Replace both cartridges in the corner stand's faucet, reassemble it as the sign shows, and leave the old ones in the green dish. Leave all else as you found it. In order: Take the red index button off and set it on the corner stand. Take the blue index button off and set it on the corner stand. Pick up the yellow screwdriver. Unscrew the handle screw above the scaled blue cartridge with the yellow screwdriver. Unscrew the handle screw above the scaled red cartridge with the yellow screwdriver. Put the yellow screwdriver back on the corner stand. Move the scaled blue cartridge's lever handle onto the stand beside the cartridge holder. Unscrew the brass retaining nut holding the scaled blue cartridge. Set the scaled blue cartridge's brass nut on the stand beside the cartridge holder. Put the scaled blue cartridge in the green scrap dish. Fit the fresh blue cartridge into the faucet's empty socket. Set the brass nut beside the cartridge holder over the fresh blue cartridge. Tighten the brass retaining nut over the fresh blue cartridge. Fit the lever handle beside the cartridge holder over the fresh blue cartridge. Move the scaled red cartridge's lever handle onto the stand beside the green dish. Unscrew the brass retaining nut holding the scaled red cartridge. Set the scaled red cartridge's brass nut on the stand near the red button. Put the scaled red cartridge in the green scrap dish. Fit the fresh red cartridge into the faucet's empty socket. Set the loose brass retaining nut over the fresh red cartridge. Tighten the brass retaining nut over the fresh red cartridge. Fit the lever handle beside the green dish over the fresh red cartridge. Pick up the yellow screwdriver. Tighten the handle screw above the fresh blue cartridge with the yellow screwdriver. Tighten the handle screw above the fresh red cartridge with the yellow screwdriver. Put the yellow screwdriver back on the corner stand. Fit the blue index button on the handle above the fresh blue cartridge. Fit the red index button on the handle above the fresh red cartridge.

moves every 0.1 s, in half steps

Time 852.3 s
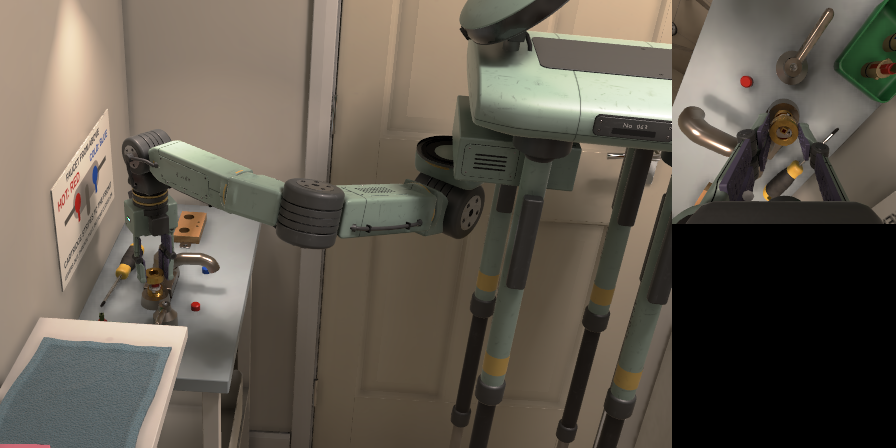C529 R427718587500600500416500446035e499653533

R502502499
R502506499
R502510499
R501510502
R501510502
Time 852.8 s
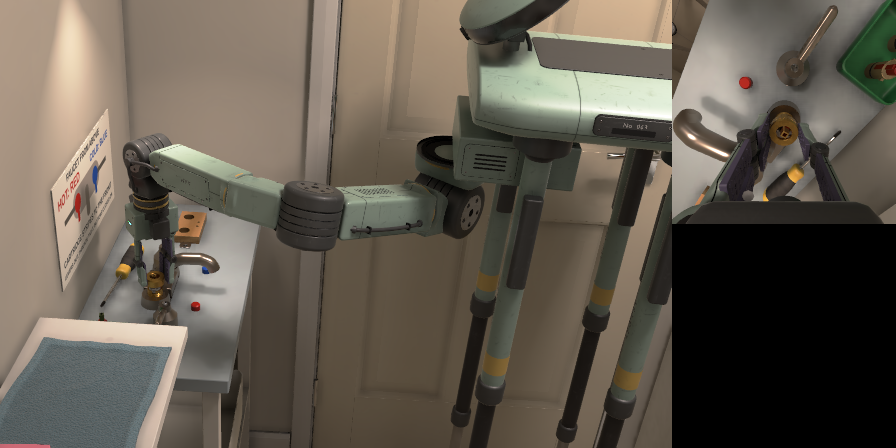C529 R427720587500600500416500446035e499654533

R500510500
R500510500
R500510500
R500510500
R500510500
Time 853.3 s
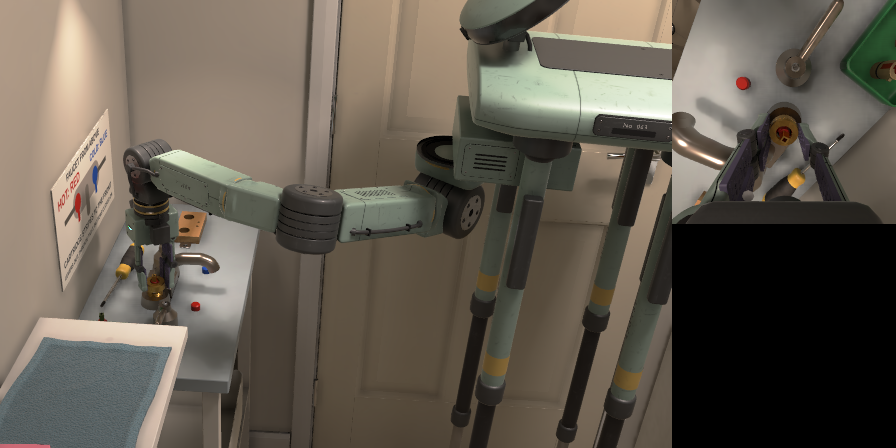C529 R427723587500600500416500446035e499655532

R500510500
R500510500
R500508500
hold
R500498500
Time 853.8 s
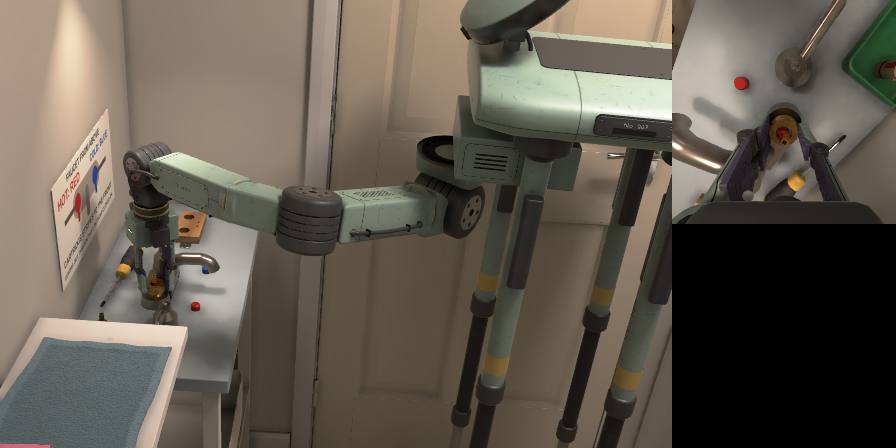C529 R427724587500600500416500446035e499656532

hold
hold
hold
hold
hold
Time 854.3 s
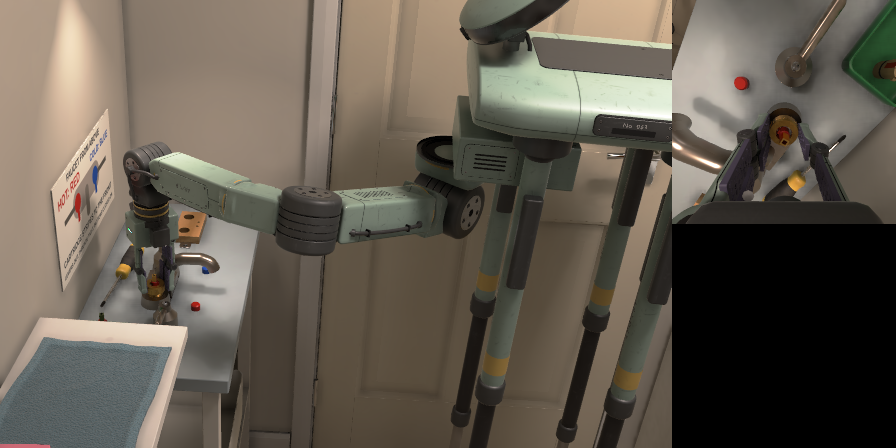C529 R427724587500600500416500446035e499656532

R500498500500542500500
R500498500500584500500
R500500500500600500500
R500500500500602500500
R500500500500602500500
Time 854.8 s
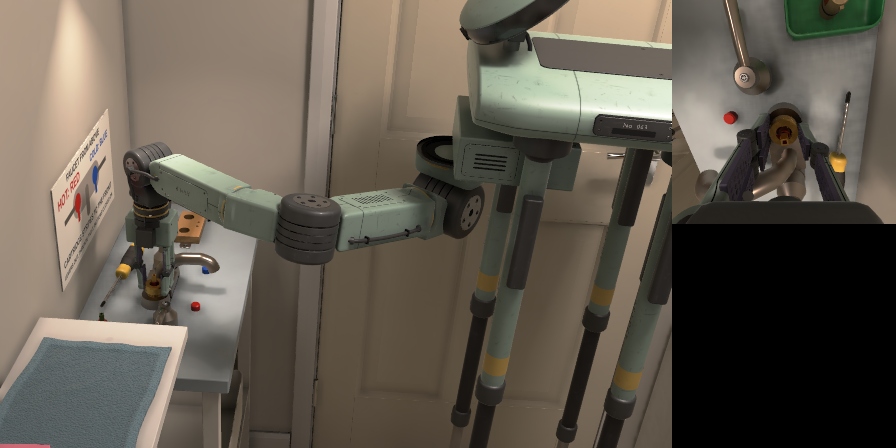C529 R427724587500600500402500521035e499659532

R500500500500600500500
R500500500500602500500
R500500500500600500500
R500500500500602500500
R500500500500602500500
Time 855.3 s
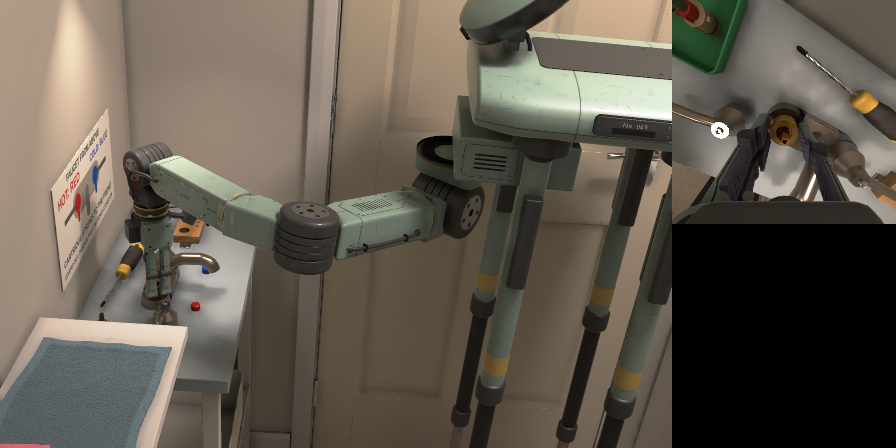C529 R427724587500600500462500592035e498663531

R500500500500602500500
R501500502500598500500
R500500500500578500500
R500500500500560500510
R500498500500532500507
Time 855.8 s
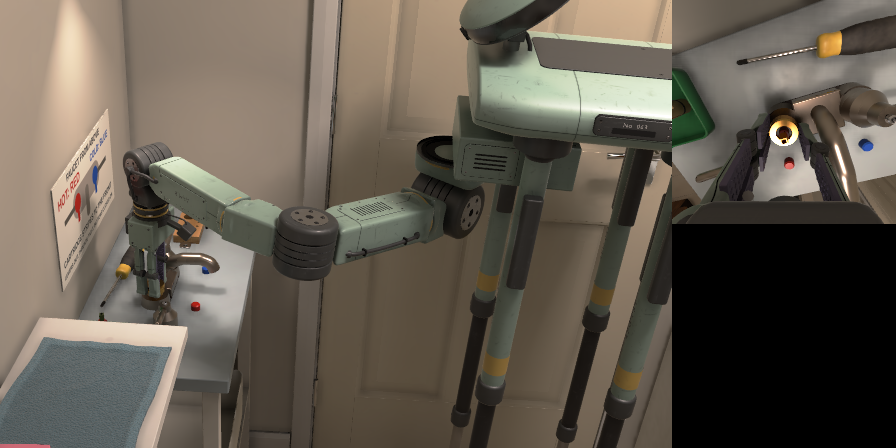C529 R427724587500600500533500594037e498665531

R500496500
hold
R500498500500492500500
R500500500500458500500
R500500500500420500500
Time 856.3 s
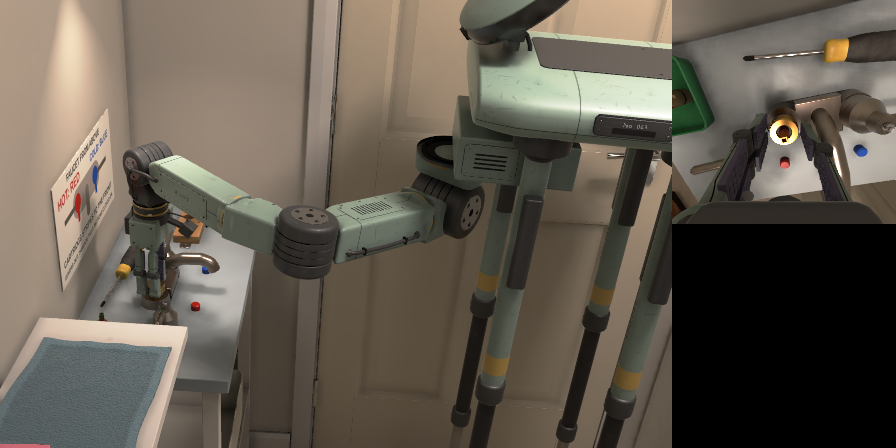C529 R427723587500600500514500599042e498665531

R501500502500402500500
R501500502500396500500
R500500500500400500500
R499500498500398500500
R500500500500400500500
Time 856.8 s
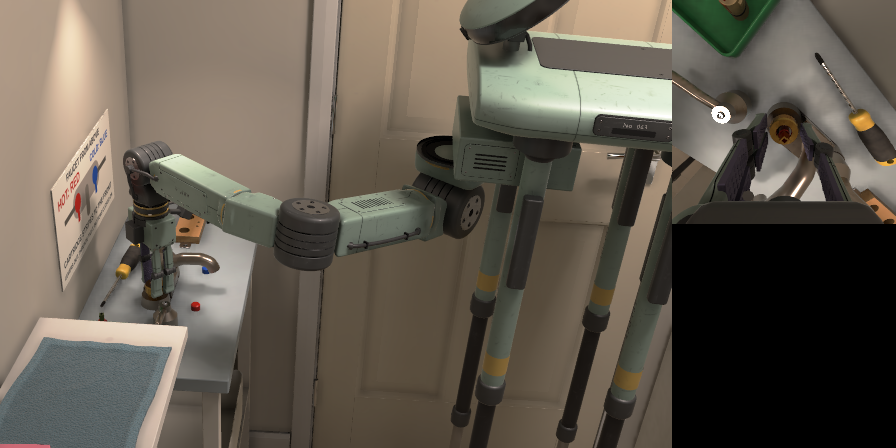C529 R427724587500600500426500567042e498661531

R500500500500400500500
R500500500500400500500
R500500500500400500500
R500500500500398500500
R500500500500400500500
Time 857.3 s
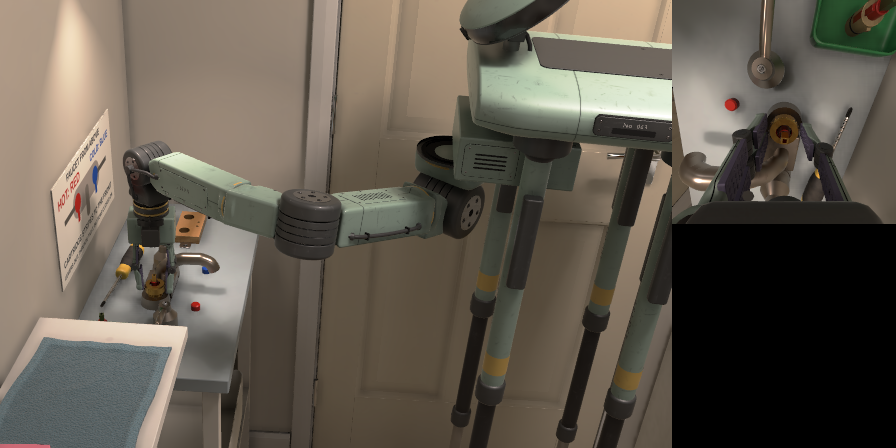C529 R427724587500600500402500478042e499658532

R500500500500420500500
R500500500500442500489
R500500500500470500500
hold
hold
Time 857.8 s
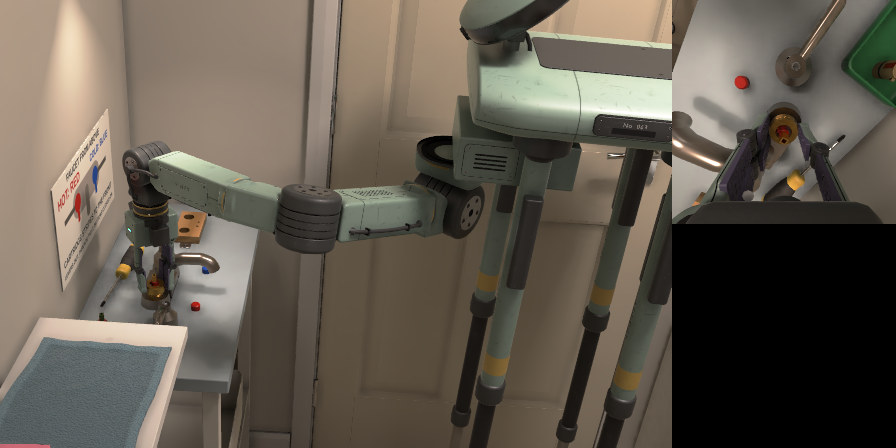C529 R427724587500600500416500445035e499655533

hold
hold
hold
hold
R503500500500542500500
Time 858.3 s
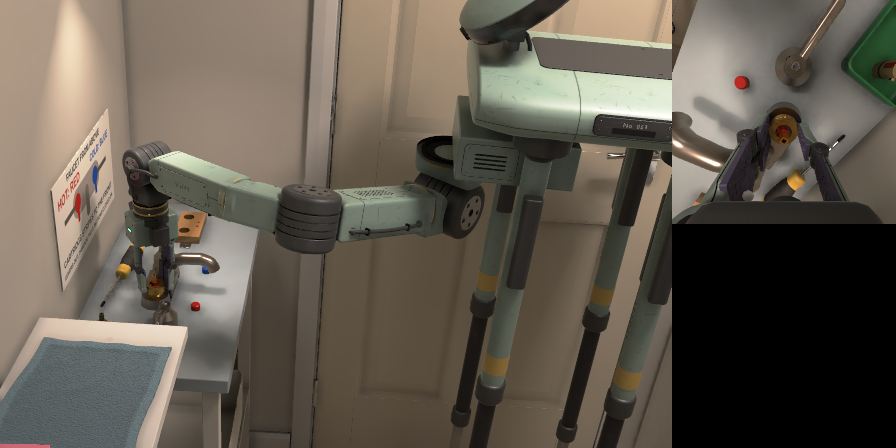C529 R427724587500600500414500449035e499655533

R503500500500586500500
R503500500502602499500
R502500499502604499500
R502500499500602500500
R502500499500600500500
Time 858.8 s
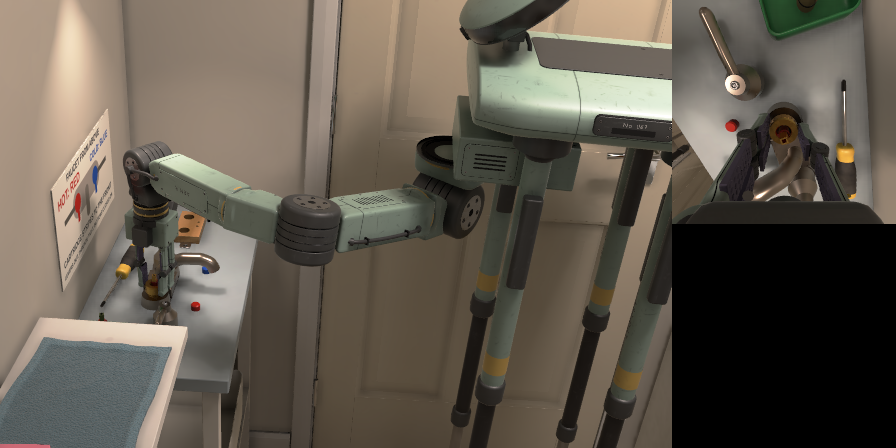C529 R427724587500600500408500540035e499660532

R500500500500604500500
R500500500500602500500
R500500500500602500500
R502500499500604500500
R500500500500600500500
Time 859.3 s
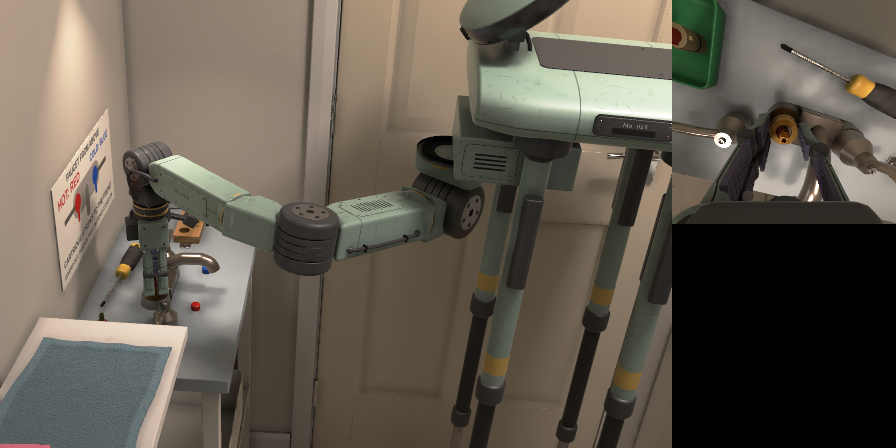C529 R427724587500600500481500598035e498663531

R500500500500598500500
R500500500500580500500
R500500500500558500510
R500500500500532500507
hold
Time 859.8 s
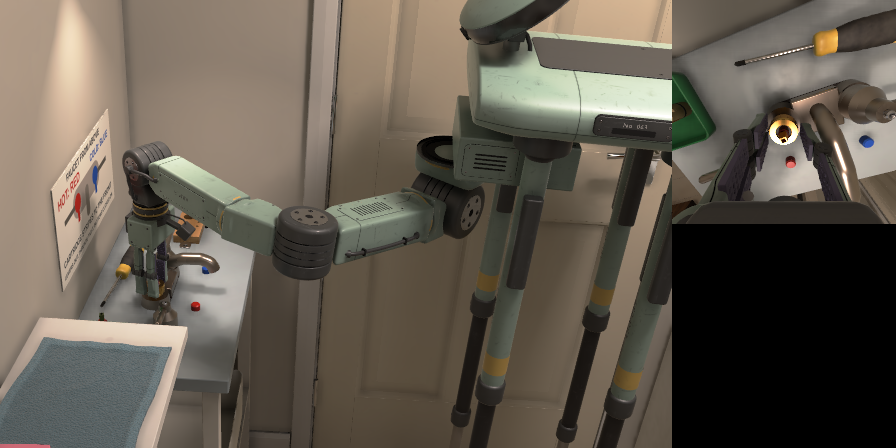C529 R427724587500600500535500594042e498665531

hold
hold
hold
R500500500500494500500
R500500500500458500500
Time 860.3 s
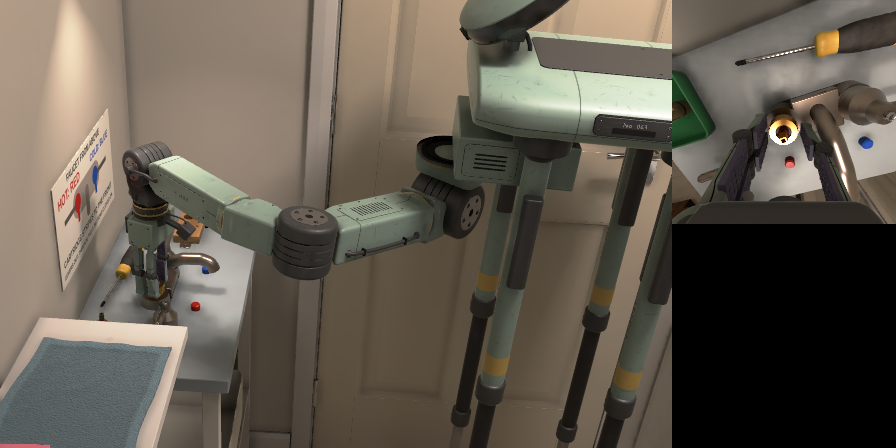C529 R427724587500600500529500596042e498665531

R500500500500418500500
R500500500500402500500
R500500500500400500500
R500500500500398500500
R500500500500396500500
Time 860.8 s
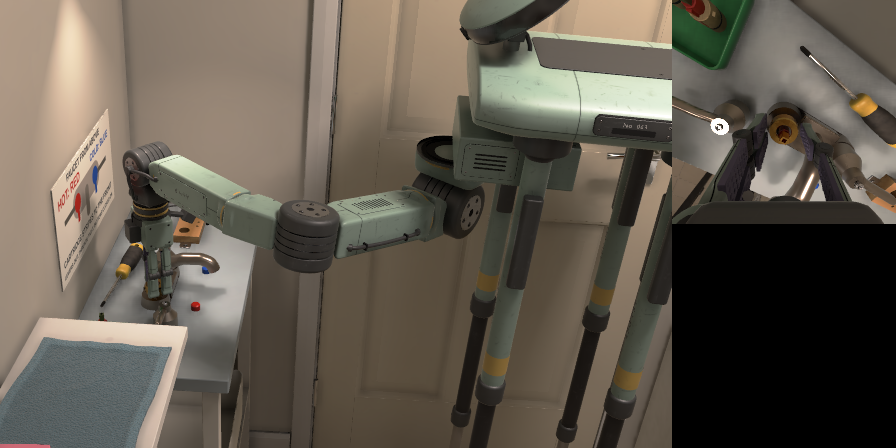C529 R427724587500600500441500581042e498662531

R500500500500398500500
R500500500500398500500
R500500500500400500500
R500500500500398500500
R500500500500398500500
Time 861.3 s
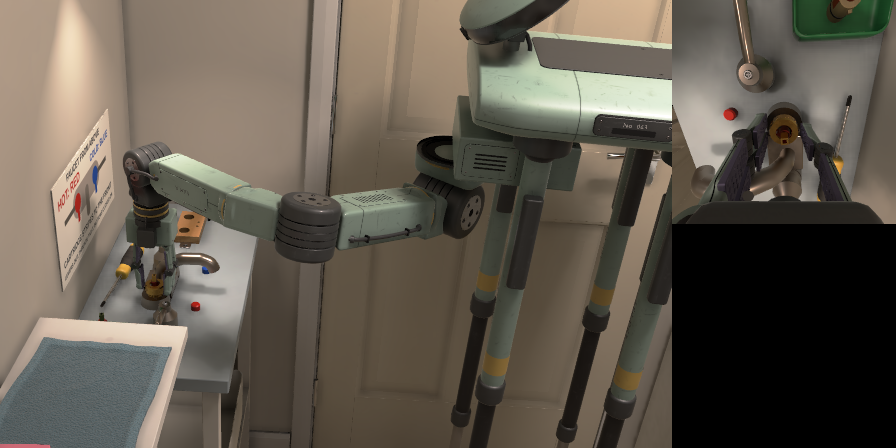C529 R427724587500600500400500497042e499659532

R500500500500404500500
R500500500500420500500
R500500500500442500500
R500498500500468500500
hold
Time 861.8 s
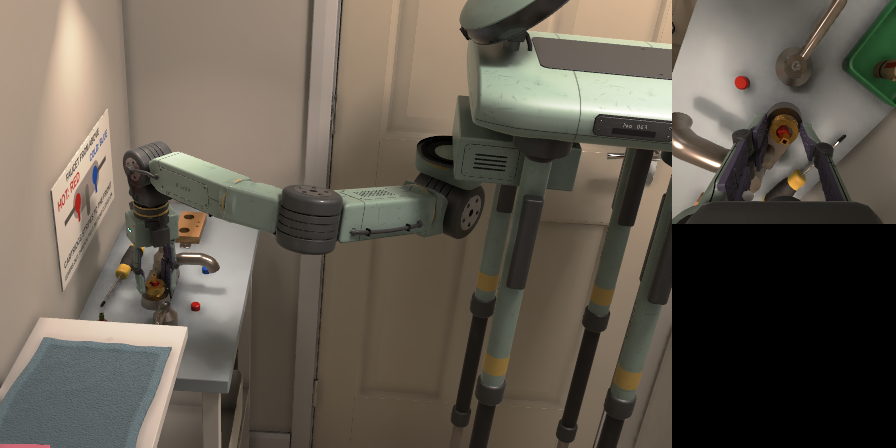C529 R427724587500600500416500445042e499656532

R500500500
R500500500500500500489
hold
hold
hold
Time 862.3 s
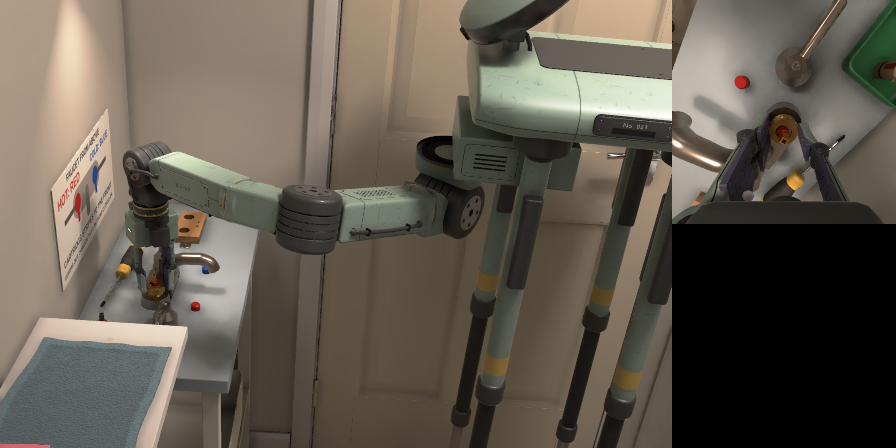C529 R427724587500600500417500445035e499655532

hold
hold
hold
hold
R503500500500544500500
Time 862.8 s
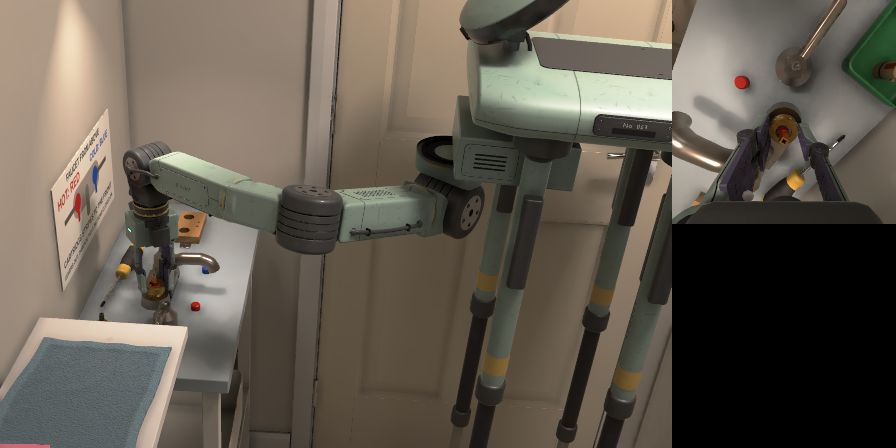C529 R427724587500600500414500448035e499655532

R503502500500586500500
R503500500500602500500
R501500502499602498500
R500500500499604498500
R502500499500602500500
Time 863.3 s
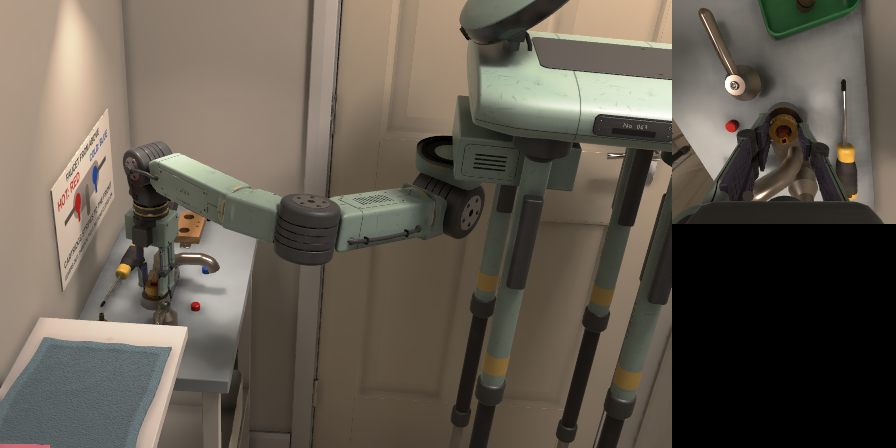C529 R427724587500600500408500540035e498660532

R502500499502602499500
R502502499500602500500
R500502500500602500500
R500502500500602500500
R500500500500602500500
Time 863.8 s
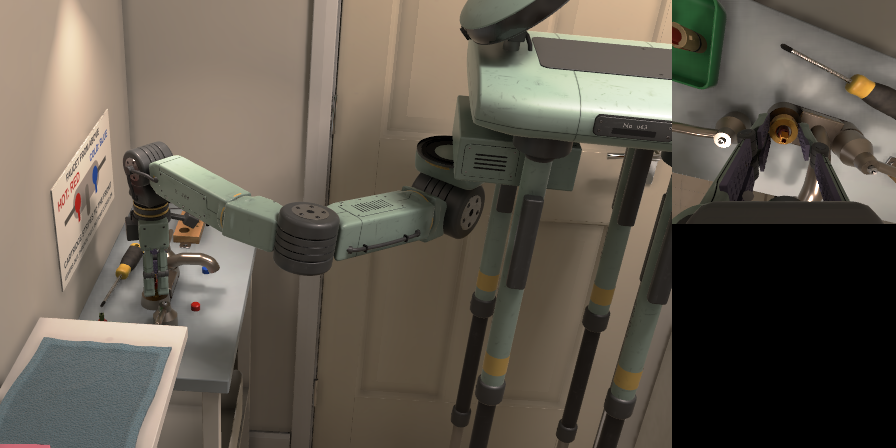C529 R427724587500600500480500598035e498663531

R500500500500598500500
R500500500500582500500
R500500500500556500510
R500500500500530500507
hold
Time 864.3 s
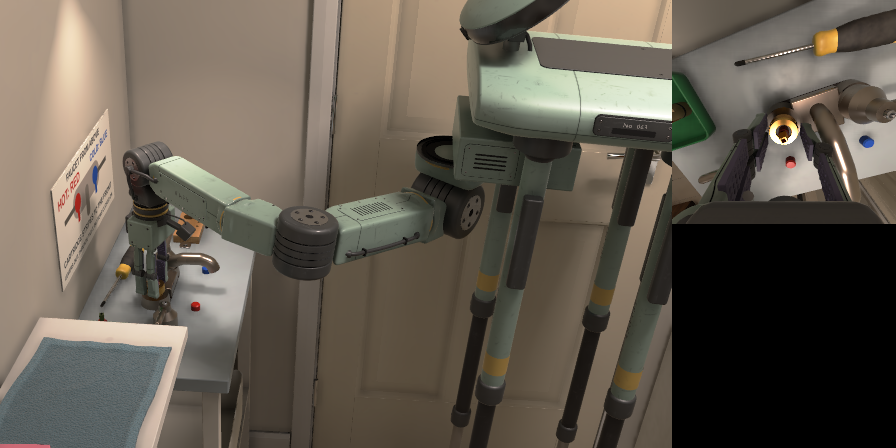C529 R427724587500600500535500594042e498665531

hold
hold
hold
R500500500500494500500
R500500500500458500500
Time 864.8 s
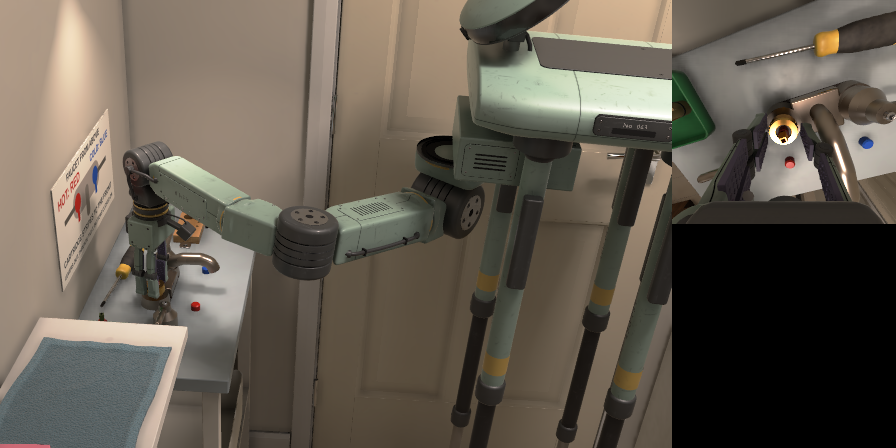C529 R427724587500600500529500596042e498665531

R500500500500418500500
R500500500500402500500
R500500500500400500500
R500500500500398500500
R500500500500400500500
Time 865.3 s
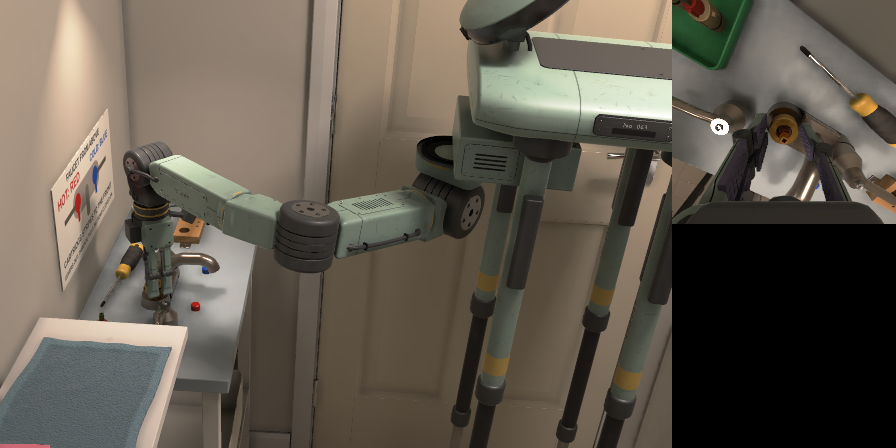C529 R427724587500600500441500581042e498662531

R500500500500398500500
R500500500500398500500
R500500500500396500500
R500500500500398500500
R500500500500398500500
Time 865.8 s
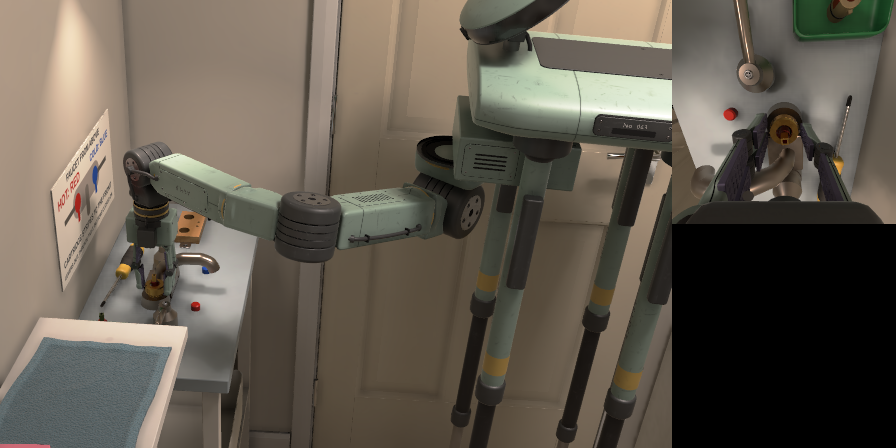C529 R427724587500600500400500497042e499658532

R500500500500404500500
R500500500500422500500
R500500500500442500500
R500500500500468500500
hold
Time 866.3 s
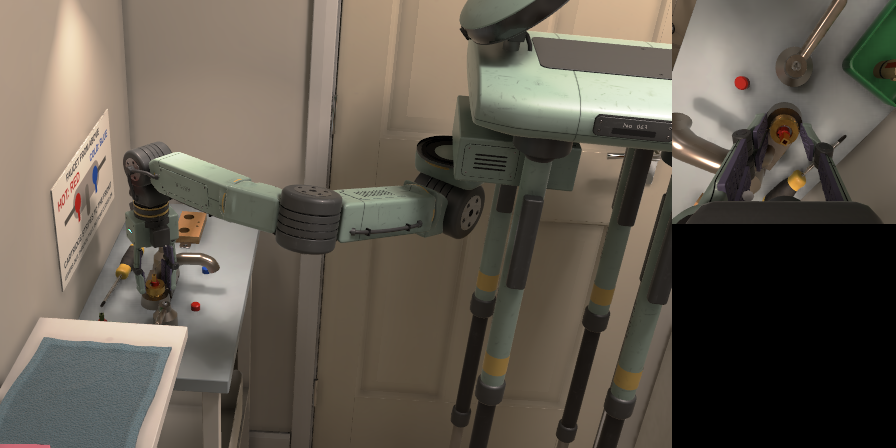C529 R427724587500600500416500445042e499656533

hold
R500500500500500500489
hold
hold
hold
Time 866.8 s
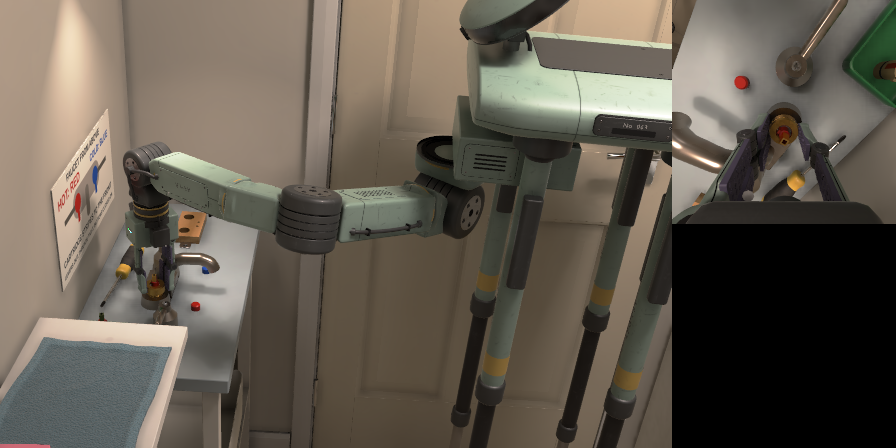C529 R427724587500600500416500445035e499656533

hold
hold
hold
hold
R500500500500544500500
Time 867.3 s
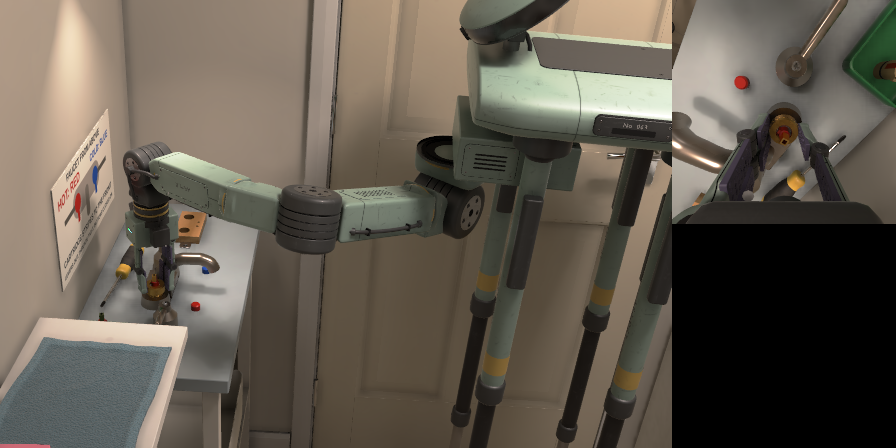C529 R427724587500600500414500448035e499656533

R500500500500586500500
R500500500500602500500
R500500500500600500500
R500500500500600500500
R500500500500600500500
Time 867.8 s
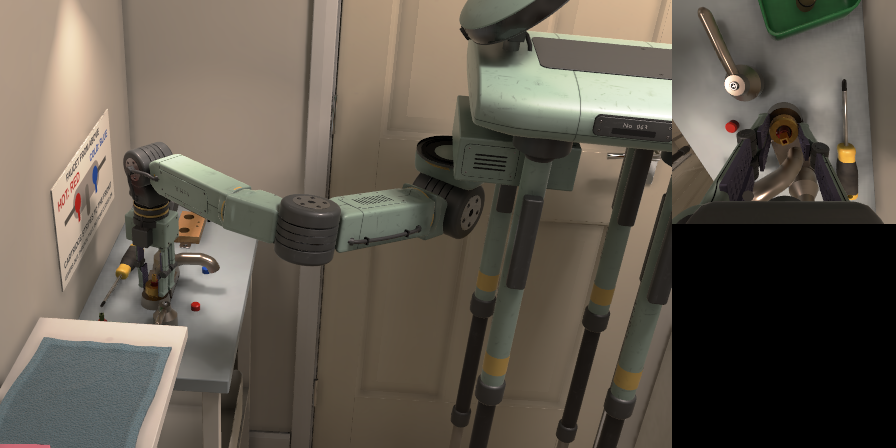C529 R427724587500600500408500540035e499660532

R500500500500602500500
R500500500500600500500
R500500500500602500500
R500500500500600500500
R500500500500602500500
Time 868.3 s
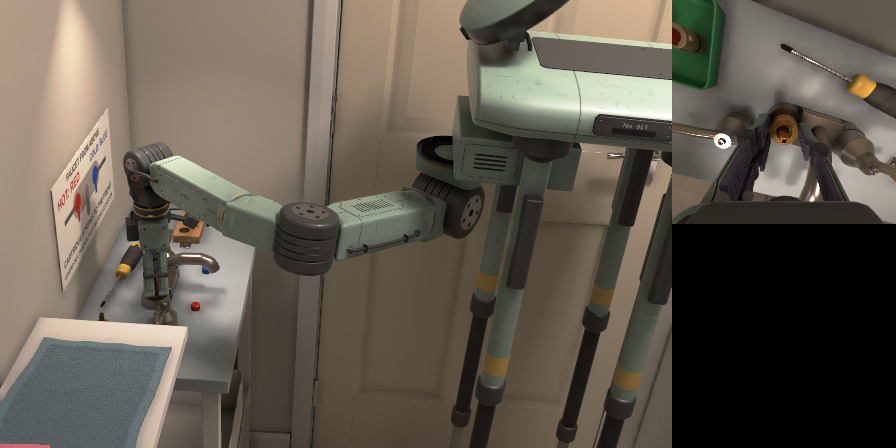C529 R427724587500600500480500598035e498663531

R500500500500598500500
R500500500500580500500
R500500500500558500510
R500500500500532500507
hold
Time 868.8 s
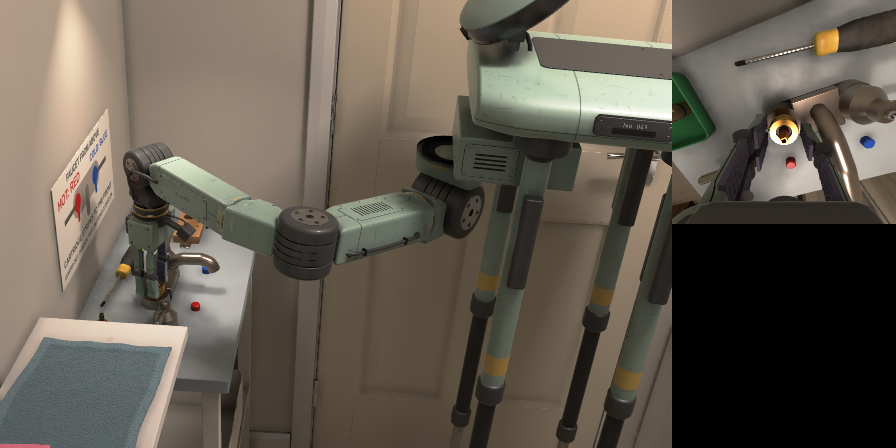C529 R427724587500600500535500594042e498665531

hold
R500500500500500500500
hold
R500500500500492500500
R500500500500456500500
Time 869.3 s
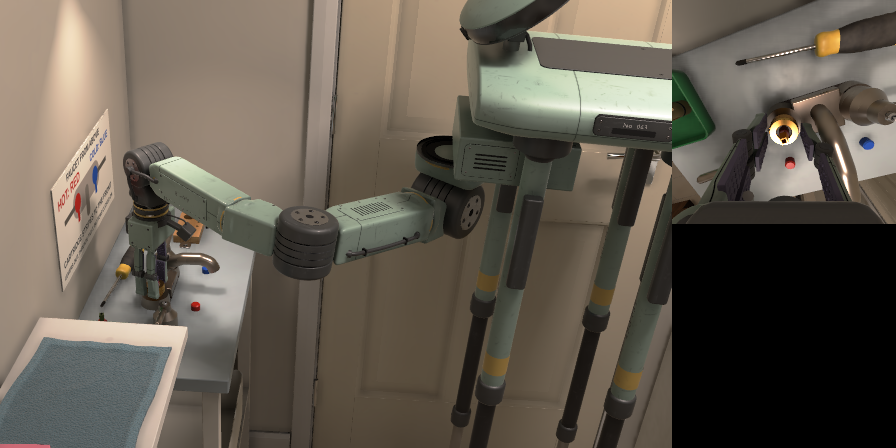C529 R427724587500600500529500596042e498665531

R500500500500420500500
R500500500500402500500
R500500500500398500500
R500500500500398500500
R501500502500400500500
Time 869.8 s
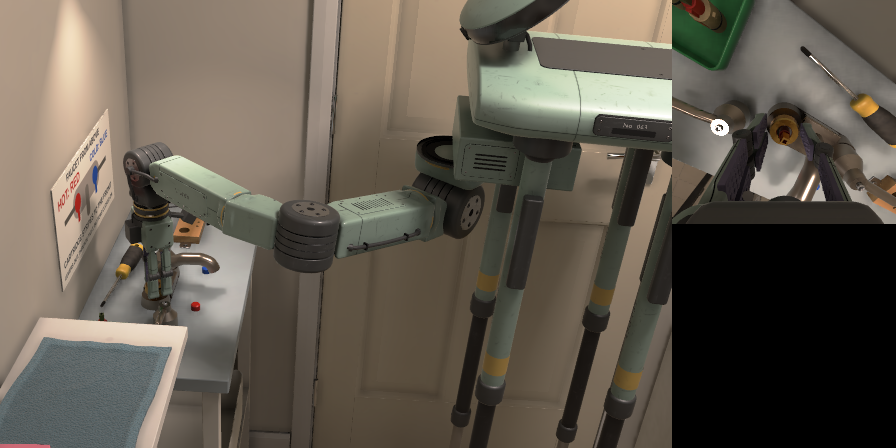C529 R427724587500600500441500581042e498662531

R500500500500398500500
R500500500500398500500e500496500
R500500500500398500500
R500500500502398499500
R500500500500398500500
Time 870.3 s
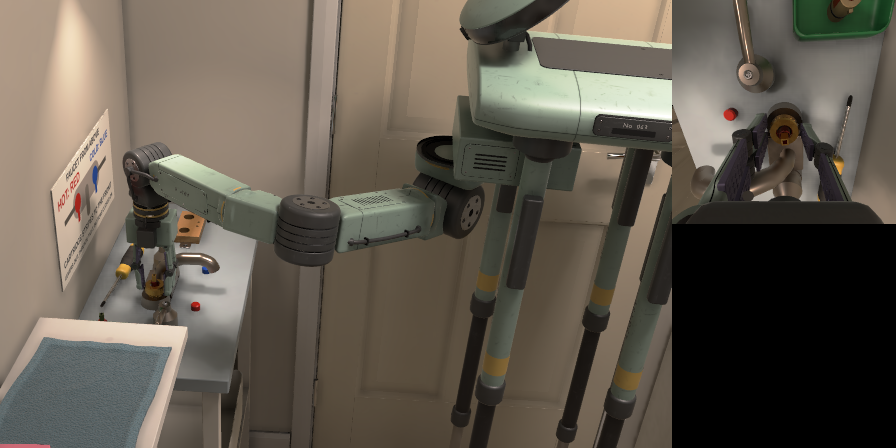C529 R427724587500600500400500497042e499660532

R500500500500402500500
R500500500500420500500
R500500500500444500500
R500500500500470500500
hold
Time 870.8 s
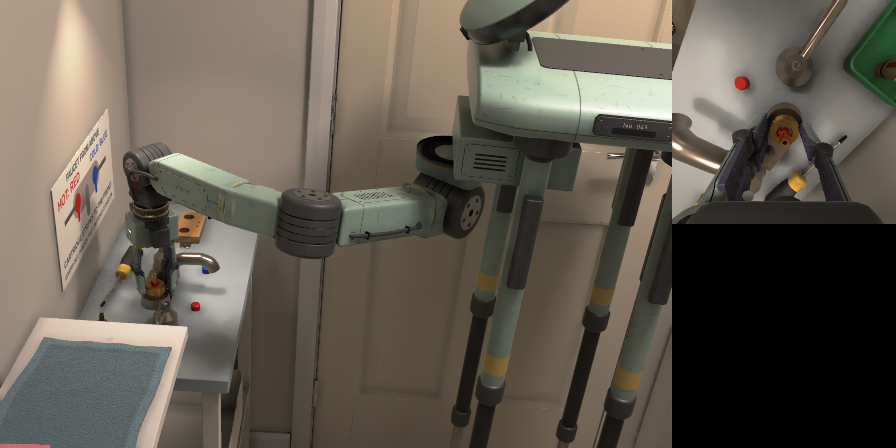C529 R427724587500600500416500445042e499657532

hold
R500500500500500500489
hold
hold
hold
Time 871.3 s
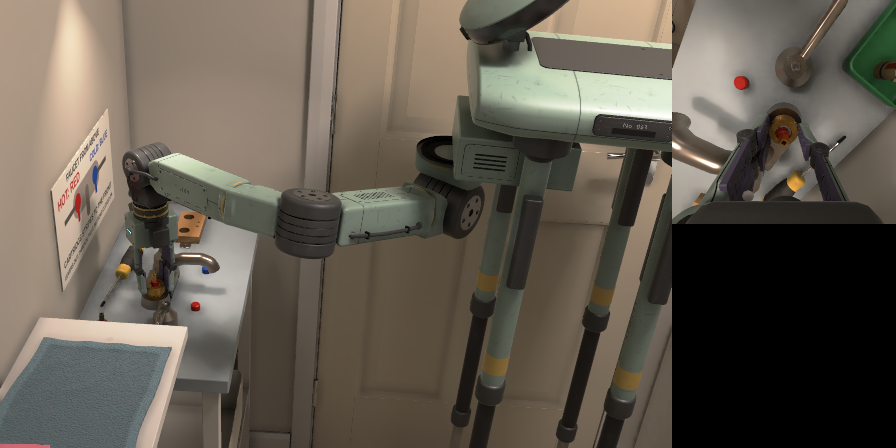C529 R427724587500600500416500445035e499657532

hold
hold
hold
hold
R501500502500544500500
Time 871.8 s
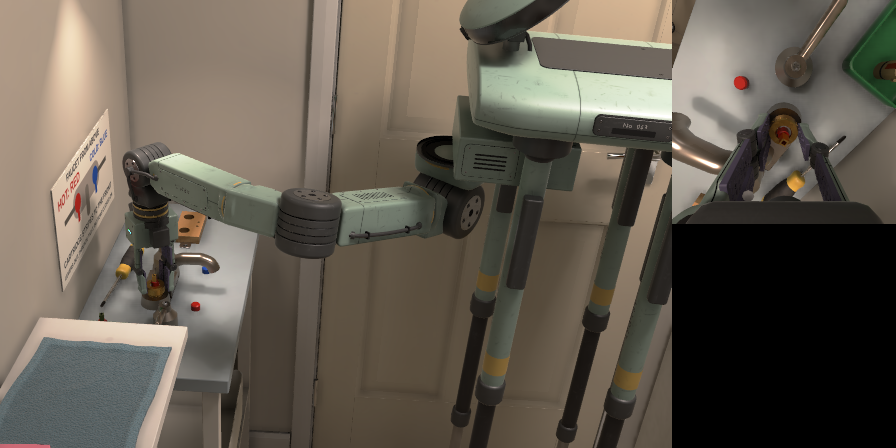C529 R427724587500600500414500449035e499657532

R501500502500586500500
R501500502500600500500
R501500502500602500500
R501500502500602500500
R503500500500602500500
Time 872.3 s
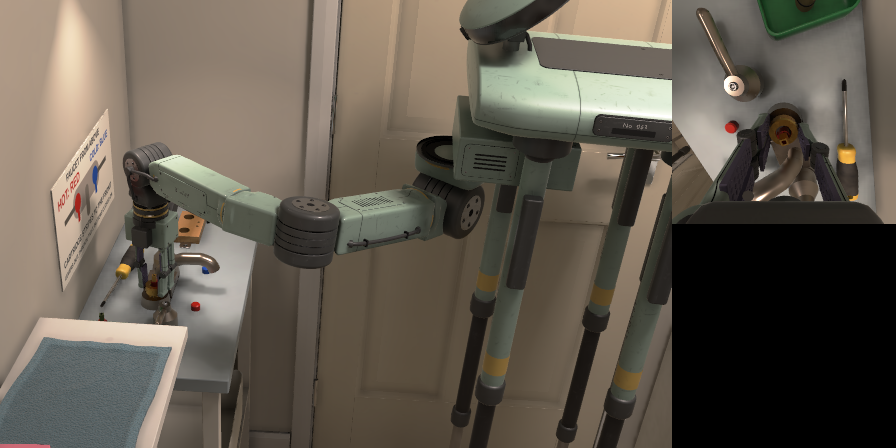C529 R427724587500600500409500541035e498661532

R503500500500602500500
R503500500502600499500
R503500500502600499500
R502500499500604500500
R502500499500604500500
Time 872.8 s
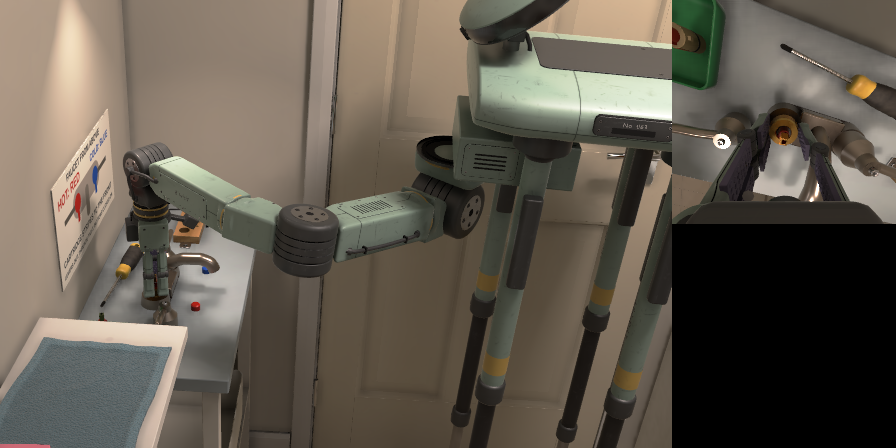C529 R427724587500600500480500598035e498664531

R502500499500598500500
R500500500500582500500
R500500500500558500510
R500500500500532500507
hold
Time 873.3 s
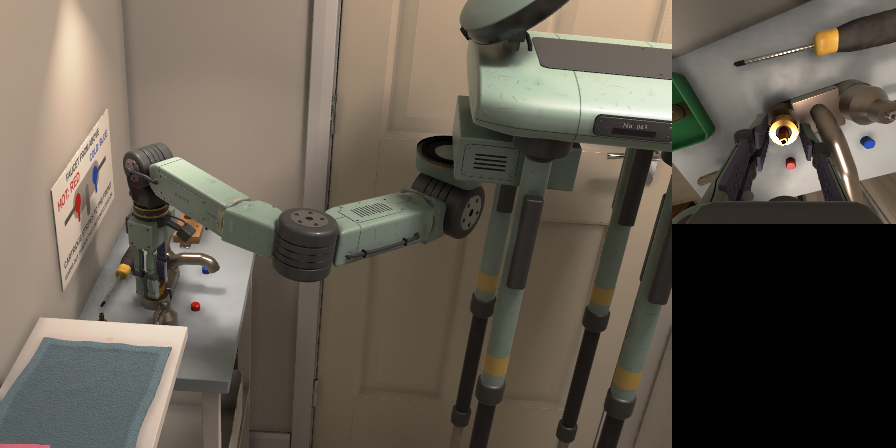C529 R427724587500600500535500594042e498666531

hold
hold
hold
R500500500500492500500
R500500500500458500500
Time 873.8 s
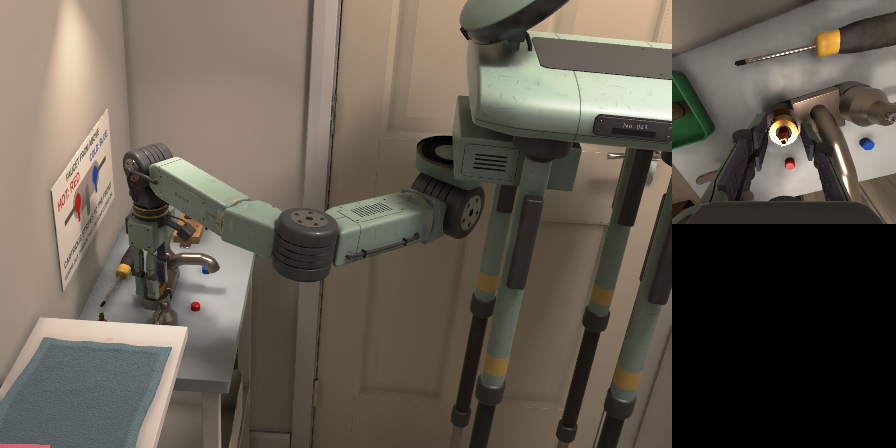C529 R427724587500600500529500596042e498666531

R500500500500420500500
R500500500500402500500
R500500500500400500500
R500500500500398500500
R500500500500398500500
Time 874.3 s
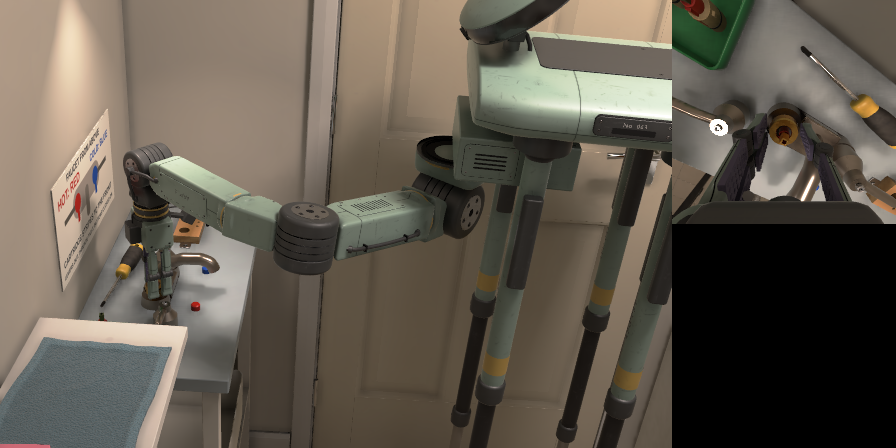C529 R427724587500600500440500580042e498663531

R500500500500400500500
R500500500500400500500
R500500500500400500500
R500498500500400500500
R500500500500400500500
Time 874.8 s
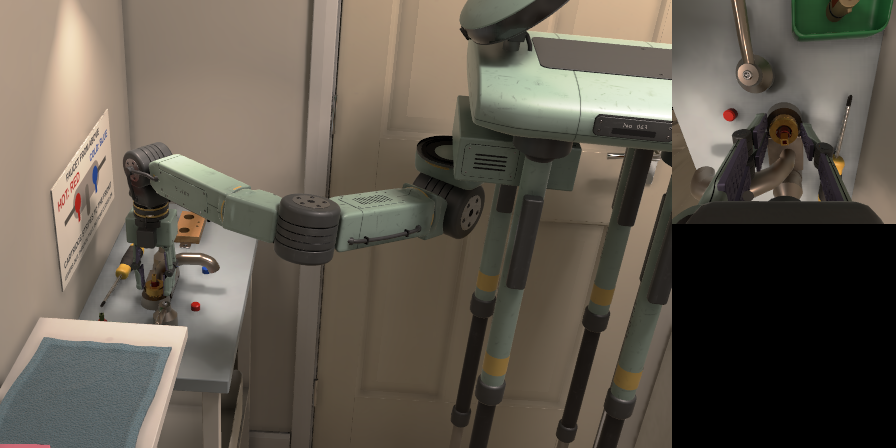C529 R427724587500600500400500498042e498660532

R500500500500402500500
R500500500500418500500
R500500500500442500500
R500500500500470500500
R500500500500490500500
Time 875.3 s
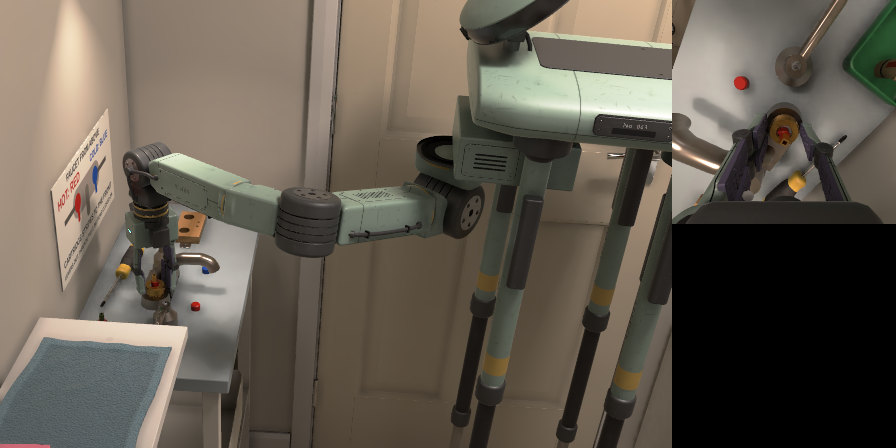C529 R427724587500600500416500445042e499657532

hold
R500500500500500500489
hold
hold
hold
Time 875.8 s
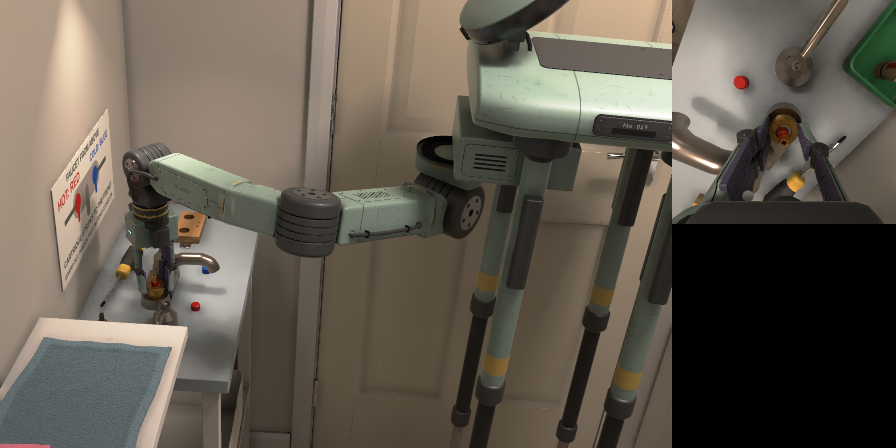C529 R427724587500600500417500445035e499657532

hold
hold
hold
hold
R503500500500544500500
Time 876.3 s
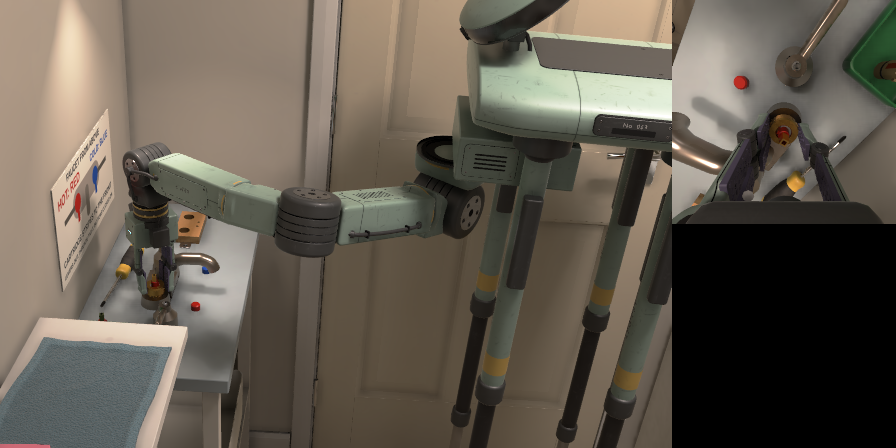C529 R427724587500600500414500448035e499657532

R503500500500588500500
R503500500502602499500
R503500500502600499500
R502500499500602500500
R502500499500604500500
